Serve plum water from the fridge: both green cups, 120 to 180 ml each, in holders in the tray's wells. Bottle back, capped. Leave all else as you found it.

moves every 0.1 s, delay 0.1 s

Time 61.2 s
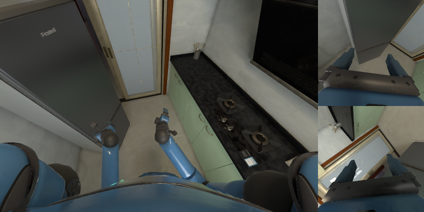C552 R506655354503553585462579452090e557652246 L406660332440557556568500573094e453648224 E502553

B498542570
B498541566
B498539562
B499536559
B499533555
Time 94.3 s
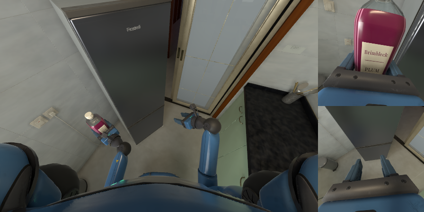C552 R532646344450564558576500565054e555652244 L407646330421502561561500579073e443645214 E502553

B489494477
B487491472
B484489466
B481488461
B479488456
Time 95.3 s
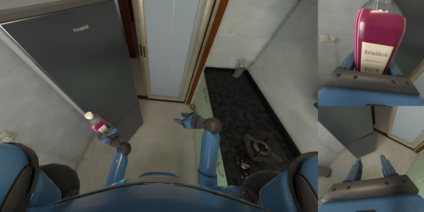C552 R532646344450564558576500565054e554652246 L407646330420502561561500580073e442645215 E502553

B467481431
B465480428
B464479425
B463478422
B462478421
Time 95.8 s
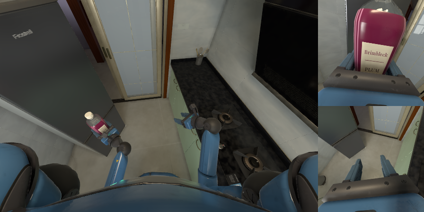C552 R532646344450564558576500565054e553652247 L407646330420502561561500580073e441645215 E502553

B461478419
B460478417
B460477416
B460477417
B460477416
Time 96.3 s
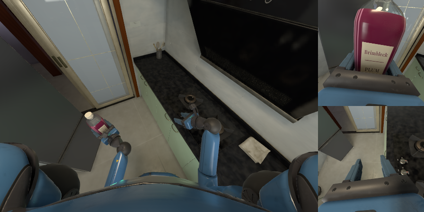C552 R532646344450564558576500565054e553652247 L407646330420502561561500580073e441645215 E502553

B460477417
B461477417
B461478419
B462478420
B463478423
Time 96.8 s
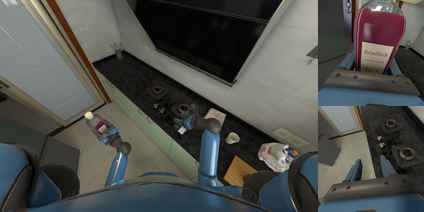C552 R532646344450564558576500565054e553652247 L407646330420502561561500580073e441645215 E502553

B465479425
B465480428
B467481431
B469481434
B471482437
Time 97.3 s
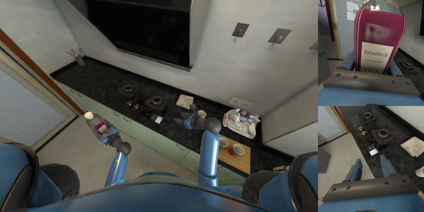C552 R532646344450564558576500565054e553652247 L407646330420502561561500580073e441645215 E502553

B472483442
B475485447
B477486451
B480487456
B482488462
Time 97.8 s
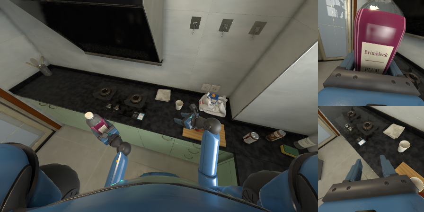C552 R532646344450564559576500565054e553652246 L407646330420502561561500580073e441645215 E502553

B485490467
B487492472
B489494477
B492495483
B495496489
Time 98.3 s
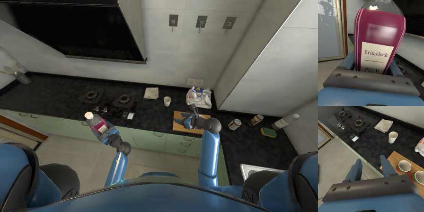C552 R532646344450564559576500565054e554652244 L407646330420502561561500580073e442645215 E502553

B498498495
B503499494
B510497484
B518493470
B526489458
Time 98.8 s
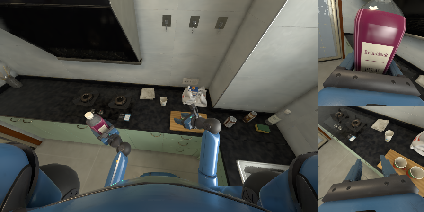C551 R532645345450564559576499565054e555652245 L408646330421502561561500579073e443645214 E502553

B532487450
B534486445
B534485443
B532486446
B528489454
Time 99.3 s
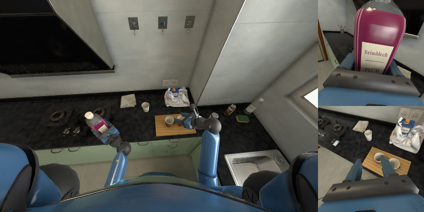C552 R532646344450564558576500565054e554652241 L407646329420502561561500580073e442645210 E502553

B521492465
B513495477
hold
hold
hold
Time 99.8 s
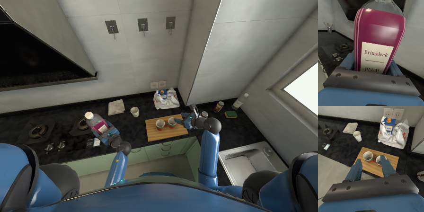C552 R532646344450564558576500565054e554652242 L407646329420502561561500580073e442645214 E502553

hold
hold
hold
R490502497500496496500 L512505505502503503500
R477503492501492492500 L523512508504507506500
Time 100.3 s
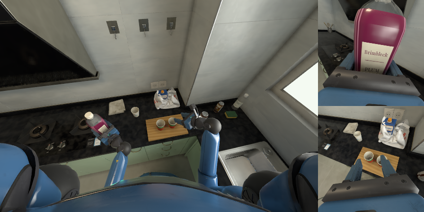C552 R531646344450564558575499566054e555652243 L408646330421501561561500579073e442645214 E502553

R467503488501490489500 L531517510506509508500
R461503485501488487500 L535519512507511509500
R460504485501487487500 L538521514508512510500
R461505487501487487500 L540522515508512510500
R461505487501487487500 L541522515507512510500
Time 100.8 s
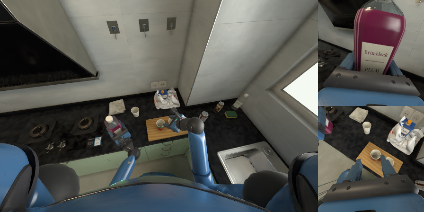C552 R512648338455574549557482580054e556652246 L427657337435480574575502566073e437647221 E502553

R461505487500487487500 L540521514507511511500
R461505486500487487500 L540521513508511511500
R462504486501487487500 L540521513508512510500
R469503488501489489500 L540521513507512510500
R477502491500492492500 L540521513507511510500
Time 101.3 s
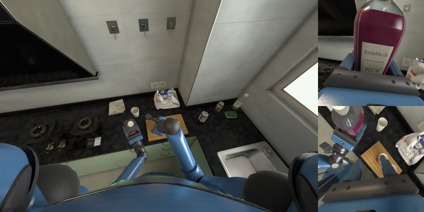C552 R490651330464584541530469590054e549652255 L449670344459458581586510549073e440651236 E502553

R488501495 L538520512507511510500
L536519512507510509500
L532517510506509508500
L527513509505507507500
L516507506503504504500
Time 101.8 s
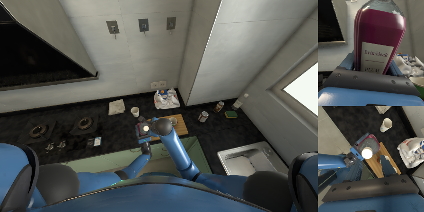C552 R486652329467586539524468592054e546651258 L468681350483443581592521534073e452652258 E502553

hold
R499499499
hold
hold
hold
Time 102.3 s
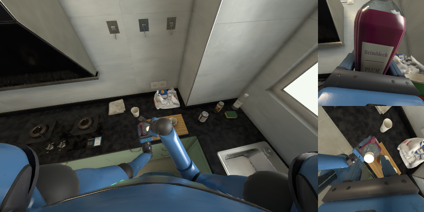C552 R486652329467586539524468592054e546651258 L471683351486442580592522532073e457650266 E502553

R499506499504499500500
R497513499507498500500
R495517501505499500500
R493517504503500500500
R494515506
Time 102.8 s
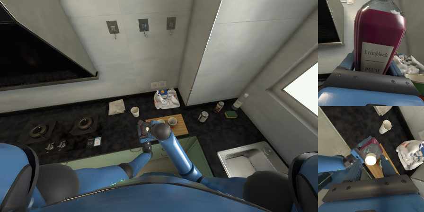C552 R484658329466583544523462590054e549652254 L471683351486442580592522532073e457650266 E502553

R496511505 L500499500
R498505503
hold
hold
hold
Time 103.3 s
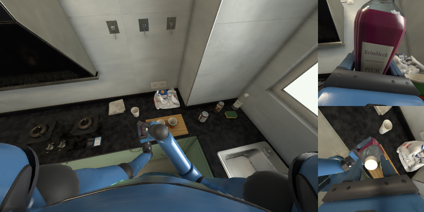C552 R482662331466583545523461589054e549652253 L471683351486442580592522532073e457650266 E502553

hold
hold
hold
R499500499
hold
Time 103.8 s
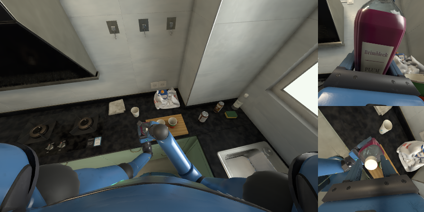C552 R482662331466583545523461589054e549652253 L471683351486442580592522532073e457650266 E502553

R500499499
hold
R500499500500500500494
hold
hold
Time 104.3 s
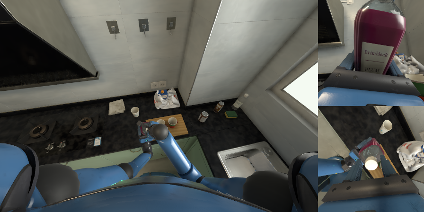C552 R482661331466583545523461589054e549652253 L471683351486442580592522532073e457650266 E502553

hold
R500500499500500500494
hold
R500500499500500500494
hold
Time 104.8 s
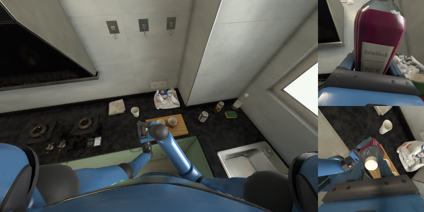C552 R482662331466583545523461589036e549652253 L471683351486442580592522532073e457650266 E502553

R501499499500500500494
hold
R500499499500500500494
hold
R500499500500499500494
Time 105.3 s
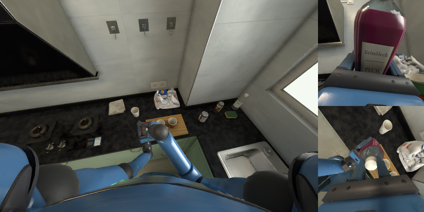C552 R482662331466583545523461589033e549652253 L471683351486441580592522532073e457650266 E502553

R500499500502496499500
R500499499504491496500
R501499499506485492500 L501499500500502501500
R500500500509478489500
R500500500512470484500
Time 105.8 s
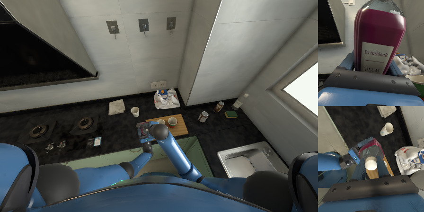C552 R482661331466583545506455589033e549652253 L471682351485441579591522534074e458650267 E502553

R500499499515464481500
R500499499517458478500 L501499500500502500500
R500499499518455477500
R500499499518454477500
R500498499518454476500
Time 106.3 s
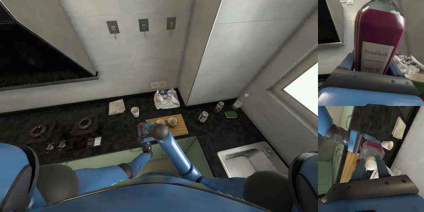C552 R482662331467583544430446548033e549652253 L471683351487441580592523532073e457650266 E502553

R499498499519454476500
R499499499518454477500
R499499498518453477500
R499498498518453476500
R499498498518454476500
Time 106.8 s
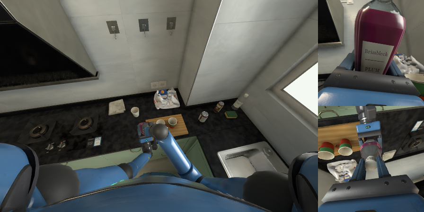C552 R483661331467583545410488458033e549652253 L471683351486441580592522532073e457650266 E502553

R499499498518454476500
R499499498518453476500
R499499498518453476500
R499499498517453476500 L501498501500500501500
R499499498517454476500
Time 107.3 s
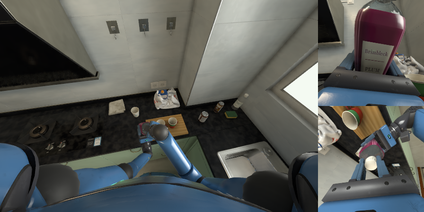C552 R483661331467582546481542411033e549652253 L471683351486441580593521531073e457650266 E502553

R499499498517454475500
R499500497518454475500 L501499501
R500500497518454475500
R500499498518454475500
R500499498517454475500
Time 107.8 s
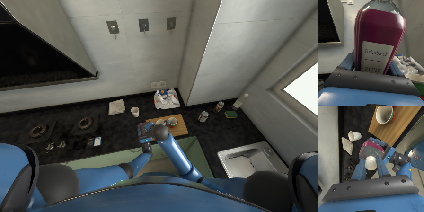C552 R482661331466582546571555456033e550652253 L471683350487441580593521531073e457650266 E502553

R500498497517455475500
R501498497515462479500
R501498497512471484500
R501499498507482490500
R501499498503491495500
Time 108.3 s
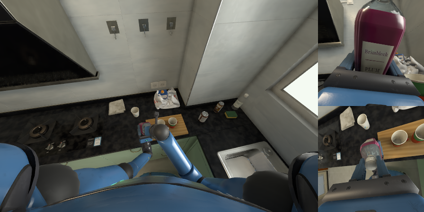C552 R483660331466582546593524528033e550652253 L471683351487441580593522531073e457650266 E502553

R500500499501496498500
R500500499
R500500499500500500500
hold
R501499498
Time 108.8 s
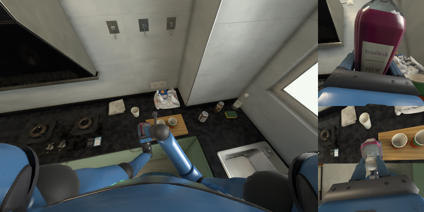C552 R483660330465582545592520533033e550652253 L471683351487441579592522531073e457650266 E502553

R502495496
R504491494
R506487492
R507484492500501500500
R506485492 L505499498497502498500
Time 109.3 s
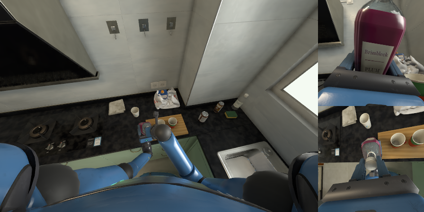C552 R485656328465582545592521533033e550652252 L471683351487441580592522531073e457650266 E502553

R504488493 L511500497493505495500
L514501496490507493500
R500498498 L517502495489508492500
L519502495488509492500
L519502495487509492500
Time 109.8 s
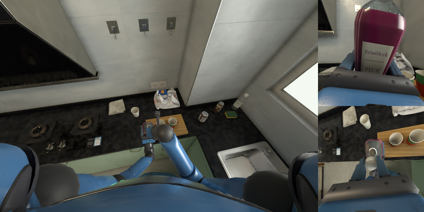C552 R486652326466582545592520532033e550652253 L478684350490457590597514518073e451652254 E502553

L519502495487509491500
L519502495488508491500
L519502495488508491500
L520503495488508491500
L521503495488508491500
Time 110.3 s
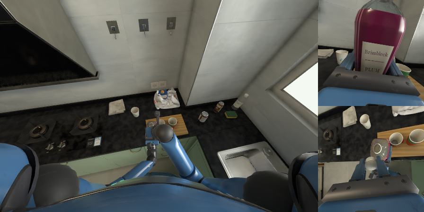C552 R486652326466582545592521532033e550652253 L489686347500482598600499500073e442652244 E502553

L521503496488507490500
L522504497488506489500
L522505498488506489500
L523505498488506489500
L524506499488505489500
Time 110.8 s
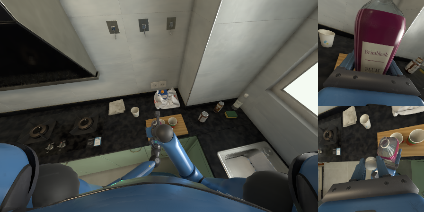C552 R486652326466582545592520532033e550652253 L501689345511504599597477490073e438651242 E502553

L525506500488503488500
L524507501488502488500
L525507501488502488500
L525507502488501488500
L525508503489500488500
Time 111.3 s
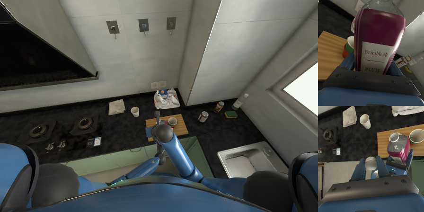C552 R486652326466582545592520532033e549652253 L514694346519523595588454494073e442652245 E502553

L524508503489500488500
L523507502489501488500
L522507501489501488500
L519506500489500488500
L516505498489500489500
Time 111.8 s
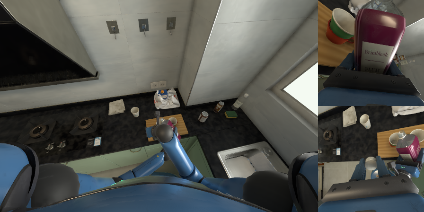C552 R486652326466582545592520532033e549652253 L527699348526537589575434505073e449652251 E502553

L511503496490500490500
L506501495491500490500
L504499495493500492500
L502499497495500494500
L501499498
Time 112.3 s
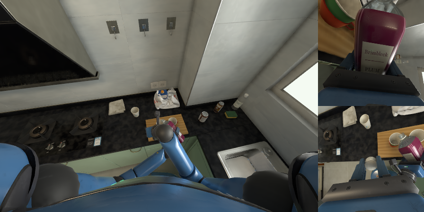C552 R486652326466582545592521532033e549652253 L532700346534546582563424517073e451652252 E502553

hold
hold
hold
hold
hold
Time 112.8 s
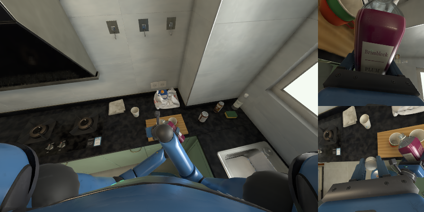C552 R486652326466582545592521532033e549652253 L532700346534547581562423518074e450652251 E502553

hold
L499498498
hold
L500499499
hold
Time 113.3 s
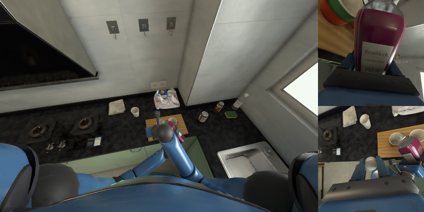C552 R486652326466582545592521532033e549652253 L532700345534547581562423518074e450652251 E502553

L500498499499500499500
L502498499496499495500
L503497498493499492500
L503495497491500490500
L502494497491500491500
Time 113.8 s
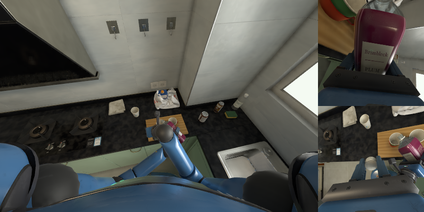C552 R486652326466582545592521532033e549652253 L533700345538550578555420524074e450652251 E502553

L502493498493500492500
L502494498495500493500
L501495498496500495500
L500495499496500496500
L500496499497500497500
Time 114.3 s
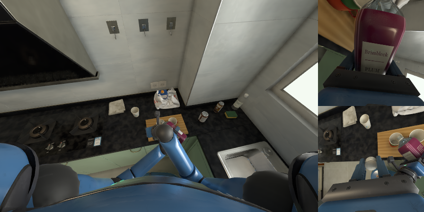C552 R486652326466582545592521532033e549652253 L534697344545553572544417534074e448652250 E502553

L500497499
hold
L500498499500500500500
hold
L500498500500500499500
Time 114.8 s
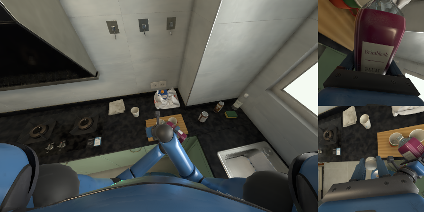C552 R486652326466582545592521532033e549652253 L534697344546554571542417536074e448652250 E502553

hold
L499498499
L499498499500500500500
hold
hold
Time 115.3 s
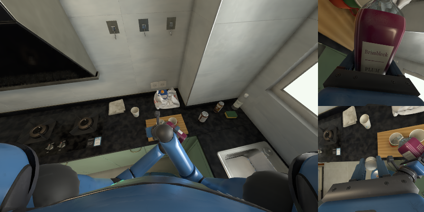C552 R486652326466582545592521532033e549652253 L534697344546554571541416536074e448652250 E502553

hold
hold
L500499499501500501500
L500501499503500503500
L499502500504500505500
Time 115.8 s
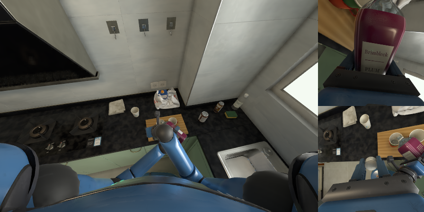C552 R486652326466582545592521532033e549652253 L534697344546553571542417535074e448652250 E502553

L499503501505500506500
L499504501507500507500
L498504501507500507500
L498503500506500507500
hold
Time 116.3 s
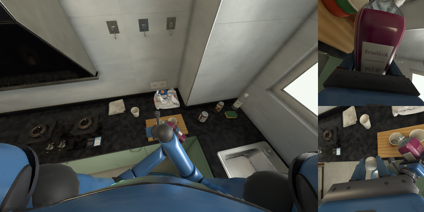C552 R486652326466582545592521532033e549652253 L533700345539550577553419526074e449652251 E502553

L499499500501500501500
hold
hold
hold
hold
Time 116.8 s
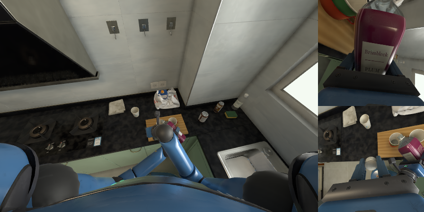C552 R486652326466582545592521532033e549652253 L533700345538550578555420524074e450652251 E502553

hold
hold
hold
hold
L500498499499500499500
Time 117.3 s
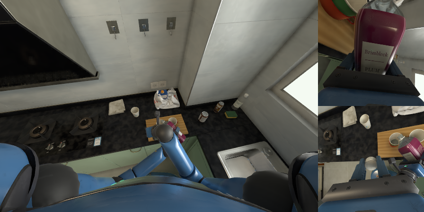C552 R486652326466582545592521532033e549652253 L533700345538550578555420524074e450652251 E502553

L501496497496500495500
L502494497494500492500
L502493497493500491500
L501492498492500491500
L500493498493500493500
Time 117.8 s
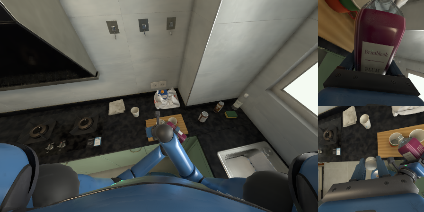C552 R486652326466582545592521532033e549652253 L534698344544552573545417532074e449652250 E502553

L501494499496500495500
L500495499497499496500
L500496499
L500497499499500499500
hold
